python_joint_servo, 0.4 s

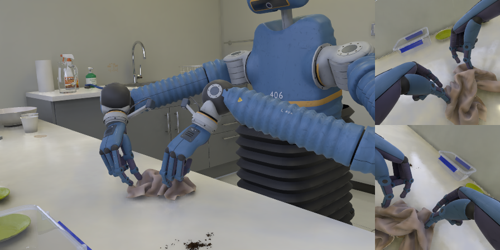R joints 82 34 -72 103 72 -63 42, 742 28 48, -24 26 -94, 85 52 -7, 14, tips 16 19 145, 15 62 142, 6 36 80, -9 32 71. L joints 68 47 -59 125 46 -85 86, 675 121 48, 0 -34 -94, -97 -21 8, 14, tips 16 -20 145, 15 -61 142, 6 -36 80, -9 -31 71. Torso joints 219. Camera 1171 830 344, -60 -78 -18, -79 61 -5
right.servo_j([1.426, 0.586, -1.255, 1.790, 1.254, -1.102, 0.739])
right.gripper.move(0.014)
right.move_thumb(0.016, 0.019, 0.145)
right.move_index(0.015, 0.062, 0.142)
right.move_middle(0.006, 0.036, 0.080)
right.move_ring(-0.009, 0.032, 0.071)
left.servo_j([1.190, 0.818, -1.026, 2.177, 0.802, -1.486, 1.503])
left.gripper.move(0.014)
left.move_thumb(0.016, -0.020, 0.145)
left.move_index(0.015, -0.061, 0.142)
left.move_middle(0.006, -0.036, 0.080)
left.move_ring(-0.009, -0.031, 0.071)
torso.move(0.219)

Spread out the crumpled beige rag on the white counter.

right.servo_j([1.388, 0.581, -1.267, 1.779, 1.215, -1.069, 0.730])
right.gripper.move(0.011)
right.move_thumb(0.015, 0.022, 0.145)
right.move_index(0.015, 0.061, 0.142)
right.move_middle(0.007, 0.035, 0.081)
left.servo_j([1.144, 0.815, -1.043, 2.166, 0.743, -1.446, 1.504])
left.gripper.move(0.012)
left.move_thumb(0.015, -0.021, 0.145)
left.move_index(0.015, -0.062, 0.142)
left.move_middle(0.006, -0.034, 0.080)
